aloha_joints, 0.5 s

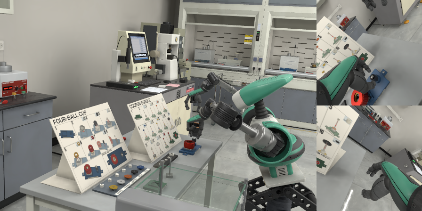R joints -17 107 73 122 87 -97 65, 483 -288 172, 0 1 -100, 94 -35 0, 50, tips 15 14 125, 24 80 126, 6 80 126, -10 40 66, -21 39 60. L joints 141 29 -98 120 85 -63 61, 454 -59 69, 1 1 -100, -81 58 -1, 17, tips 15 -24 124, 15 -69 126, 7 -43 72, -10 -41 66, -21 -39 59. Torso joints 103. Base. Camera 433 1820 612, 12 -97 -20, -99 -14 7
[2.460, 0.508, -1.711, 2.097, 1.484, -1.101, 1.071, 0.18, 0.015, -0.024, 0.124, 0.015, -0.069, 0.126, 0.007, -0.043, 0.072, -0.010, -0.041, 0.066, -0.021, -0.039, 0.059, -0.289, 1.872, 1.268, 2.126, 1.521, -1.684, 1.128, 0.52, 0.015, 0.014, 0.125, 0.024, 0.080, 0.126, 0.006, 0.080, 0.126, -0.010, 0.040, 0.066, -0.021, 0.039, 0.060, 0.103, 0.000, 0.000, 0.000]

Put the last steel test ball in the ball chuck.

[2.484, 0.513, -1.662, 2.064, 1.551, -1.142, 1.023, 0.18, 0.015, -0.024, 0.124, 0.015, -0.068, 0.126, 0.007, -0.043, 0.074, -0.010, -0.041, 0.066, -0.021, -0.039, 0.060, -0.289, 1.872, 1.268, 2.127, 1.521, -1.685, 1.129, 0.52, 0.015, 0.014, 0.125, 0.024, 0.079, 0.126, 0.006, 0.080, 0.125, -0.010, 0.040, 0.065, -0.021, 0.039, 0.060, 0.103, 0.000, 0.000, 0.000]
